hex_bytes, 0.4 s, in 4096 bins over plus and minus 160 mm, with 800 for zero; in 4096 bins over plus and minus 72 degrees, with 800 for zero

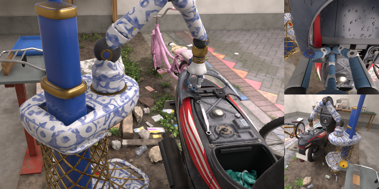R 280 655 1242, -1 100 0, 94 1 -33, 8, tips 0 -12 146, 11 6 146, -10 6 146. Base. Camera 705, 1 49 87, 100 -3 0

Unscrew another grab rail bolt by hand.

8057FF7FB7F880924EFFF800800800800800800800800800800800800
